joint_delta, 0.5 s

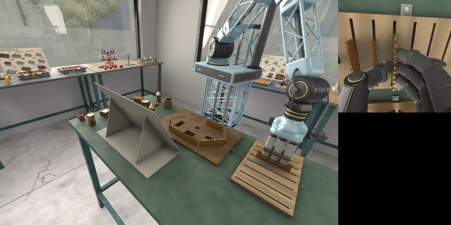R joints -66 47 2 101 -9 29 59, 339 626 56, 6 2 -100, 96 27 7, 0, tips 0 -12 176, 30 10 178, 0 10 178, -30 10 178. Torso joints 608. Base. Camera 948 794 483, -46 -75 -47, -86 51 3

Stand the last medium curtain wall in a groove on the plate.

R531425488568517504506500t500513494i500492497m500494498r500493497 B500500500
